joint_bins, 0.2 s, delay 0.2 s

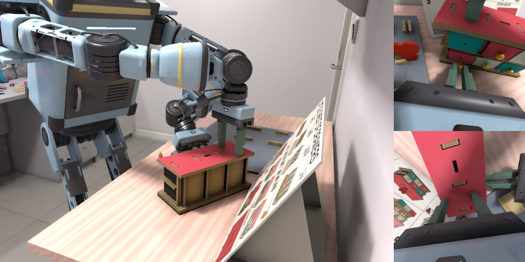R joints 101 -13 -82 37 -105 88 150, 581 72 117, 0 0 -100, -98 17 0, 57. L joints 91 30 -116 115 -5 -75 -72, 492 84 30, 82 -15 -55, -18 -98 0, 12. Torso joints 445. Base. Camera 1037 -539 426, -65 68 -33, 72 70 3

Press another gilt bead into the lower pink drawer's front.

128 128 128 128 128 128 128 132 128 128 128 128 128 128 128 0 128 128 128 128
